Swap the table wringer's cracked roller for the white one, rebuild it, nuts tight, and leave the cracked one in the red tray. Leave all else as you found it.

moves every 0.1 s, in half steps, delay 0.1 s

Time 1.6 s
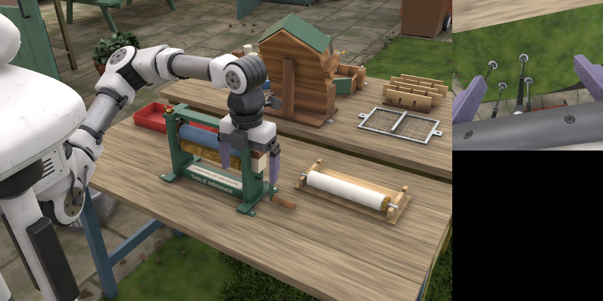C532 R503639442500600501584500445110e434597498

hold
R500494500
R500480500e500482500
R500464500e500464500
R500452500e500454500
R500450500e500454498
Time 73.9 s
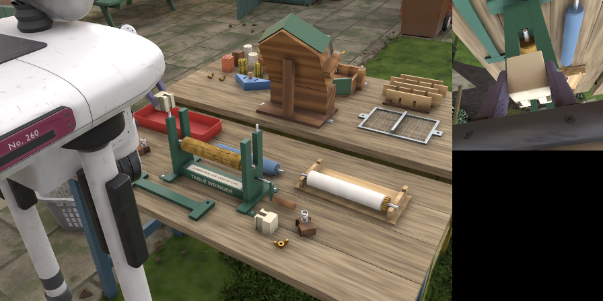C532 R434653568542587474555499584043e376621501

R442616524502476500500
R457626511502476502500
R466628504502476502500e478554470
R476628500500480502500e488554473
R484620499500484500500
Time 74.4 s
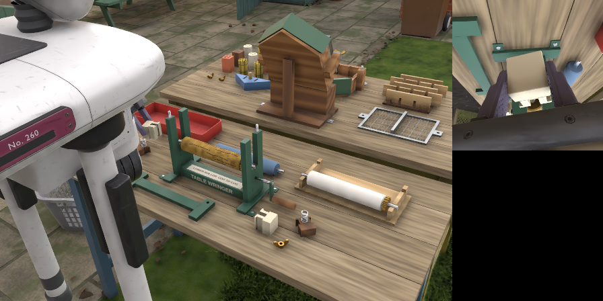C532 R419685574546587484535499594043e371636495

R492600497
R496574500502496500500
R500546500
R500528500500500502521
R500514500
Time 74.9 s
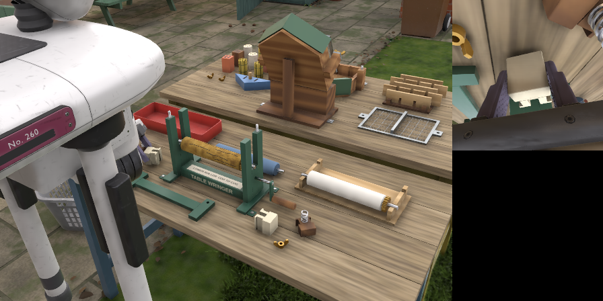C532 R416709574547587488528498596043e372647493

hold
hold
hold
hold
R490478503
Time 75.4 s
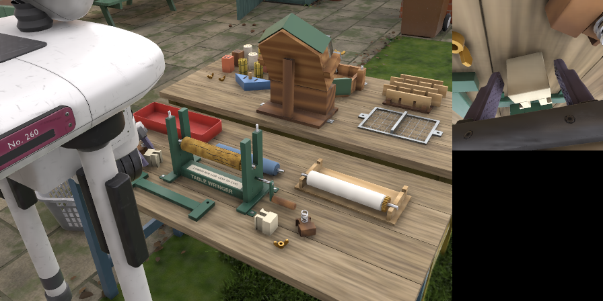C532 R416711574547588487528499596064e373648493

R482456505
R492440497
R513430485500502502500
R532410474501506508500
R540392467503510512500
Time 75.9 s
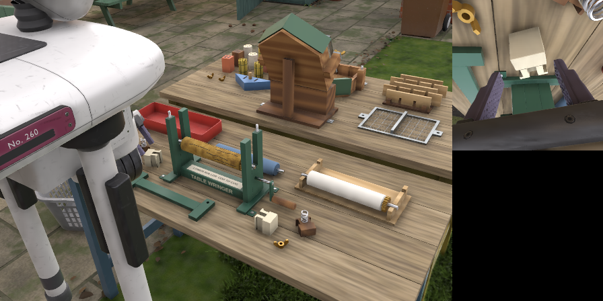C532 R416696572545588487529499596064e369642492

R545384465505512514500
R547384463507512517500
R553388462507514519500
R559394456507514519500
R569404453507514519500
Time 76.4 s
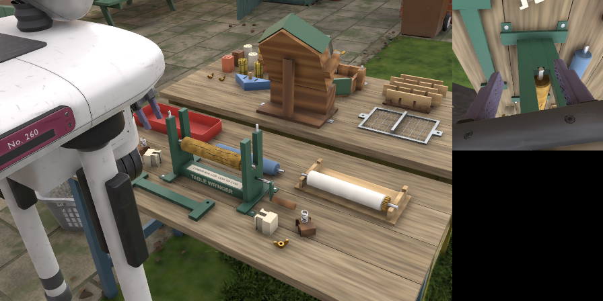C532 R430666562529595489540499592064e366624492

R582422450509514521500
R596462447509516519500
R604504445509514519500
R604542451509512517500
R599566457509512515500
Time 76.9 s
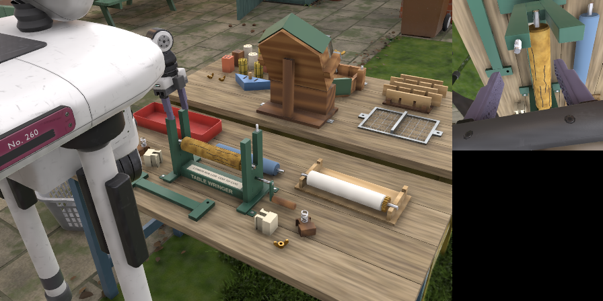C532 R454655548510599495552500586064e374608498

R593580460509512513500
R587582464507510511500
R566568473504506506500
R543554483502502502500
R521554491
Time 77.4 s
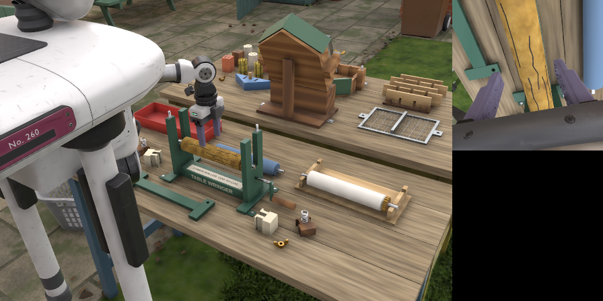C532 R476675539500600500558500581064e390611510

R506560498
R502556500
R500544500
R498524500
R498508502
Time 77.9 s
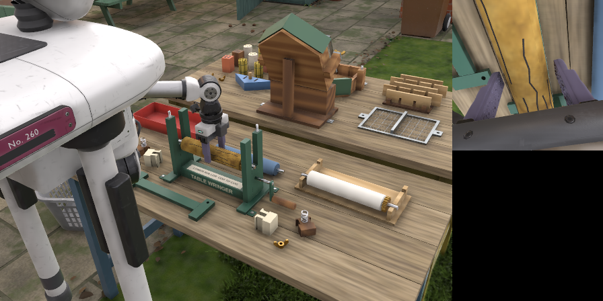C532 R478688538500600500558500581064e392618511

hold
R500500500
R500500500500500500460
R500498500500500500460
R500498500500500500460
R500500500500500500460
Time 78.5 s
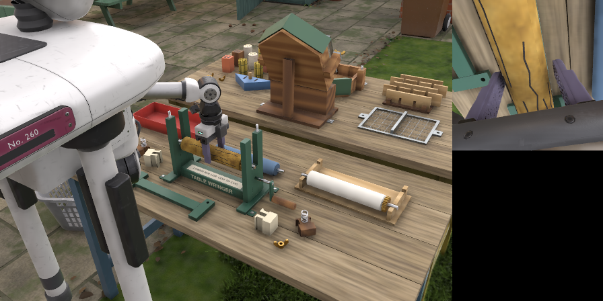C532 R478689538500600501558499581054e392619511

R500500500500500500460
R500500500500500500490
R500498500500500500490
R500484500500500500490
R500466500
R500436500
R500410500
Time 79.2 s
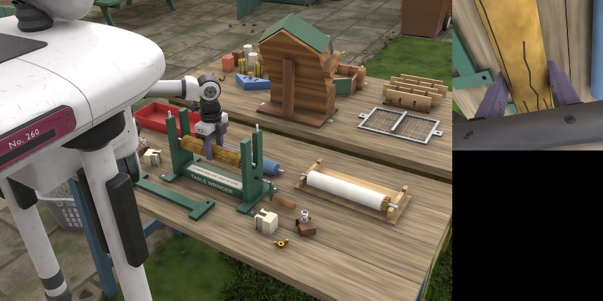C532 R478686538500600501558500581047e392617511

R500400500e502458496
R500402500
R500404500
R500404500
R500410498
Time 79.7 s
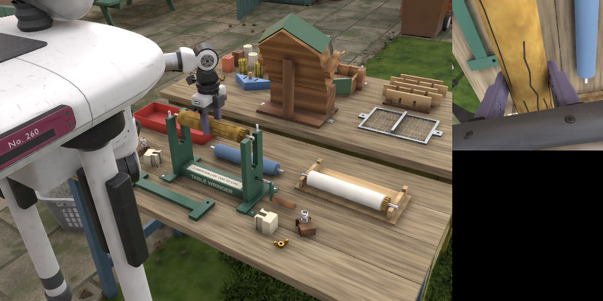C532 R478661538500600501558499581047e392606510

R500422498
R500452500
hold
hold
hold
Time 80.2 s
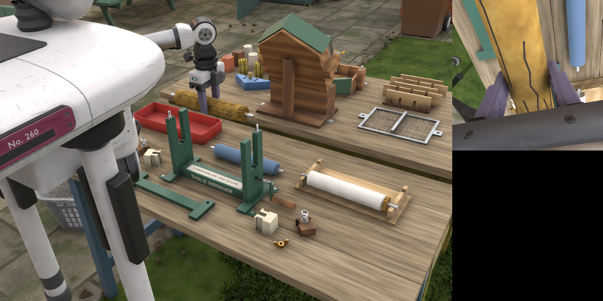C532 R478645538500600500558500581047e393598508

B501500500
R500496498 B508504500
B520512500
B533520499
R499502508 B543526499
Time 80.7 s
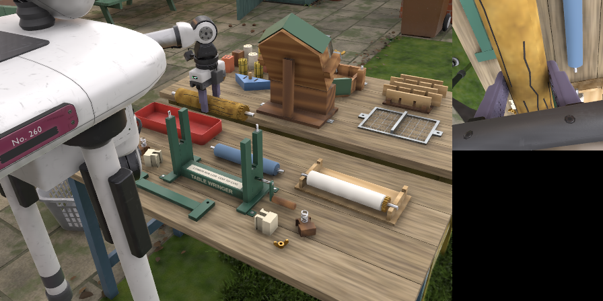C532 R478645541500600501558499581047e393598513

B548528499
B547528500
R500496498 B540524500
B529518499
B516509499
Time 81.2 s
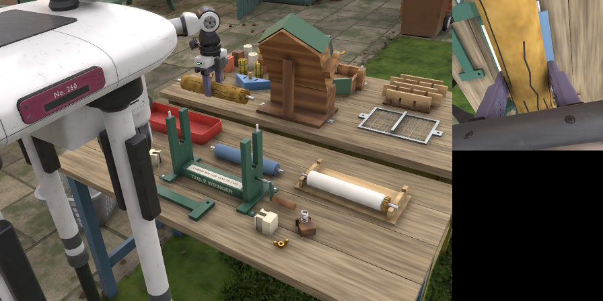C532 R480646570500600500559500581047e395598540

hold
hold
hold
hold
hold
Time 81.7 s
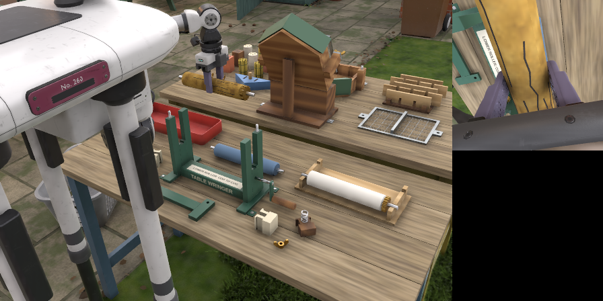C532 R480646573500600501559499581047e395598545

hold
hold
R479504517
R457512535
R434522554
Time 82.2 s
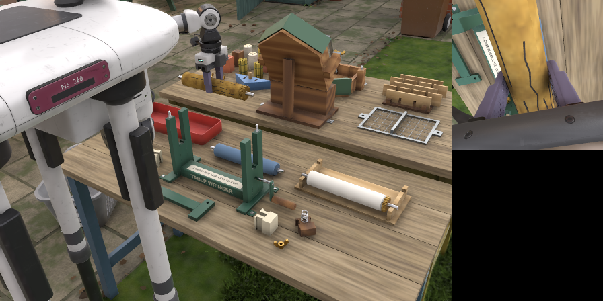C532 R479646575500600501559500581047e394599544

R419530565500498500500
R411534572
R411534572500498500500
R411536572500498500500
R411536572500496500500
